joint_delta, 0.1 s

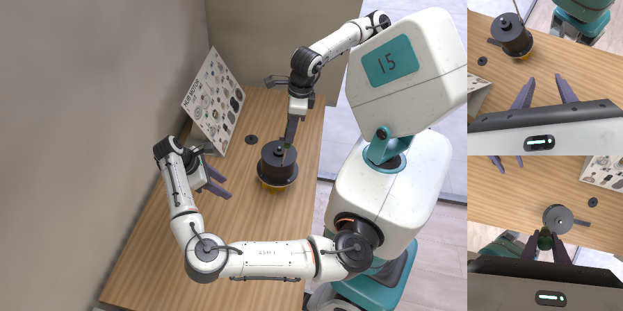R joints 136 23 -96 103 -49 90 53, 342 -43 328, 6 3 -100, 44 -90 0, 32. L joints 103 42 -95 80 131 -96 91, 449 164 211, -34 -40 -85, -77 64 0, 54. Torso joints 373. Base. Camera 54 625 1052, 40 -52 -75, -82 -57 -4

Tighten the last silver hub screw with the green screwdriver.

R491481495526444423482468 L456489515451559490469500
